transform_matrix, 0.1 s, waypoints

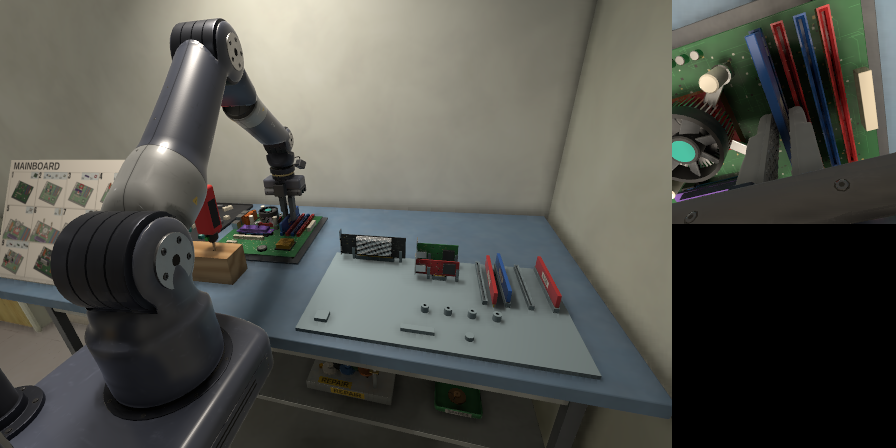R 622 66 51, 1 0 -100, 2 -100 0, 12. Base. Camera -183 -334 424, 86 28 -42, 27 -96 -7
matrix: 1.000 0.019 0.011 0.622 0.019 -1.000 -0.002 0.066 0.011 0.003 -1.000 0.051; gripper: 0.012
base: 0.000 0.000 0.000

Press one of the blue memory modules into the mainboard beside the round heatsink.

matrix: 1.000 0.027 0.005 0.623 0.027 -1.000 0.006 0.066 0.005 -0.006 -1.000 0.072
base: 0.000 0.000 0.001
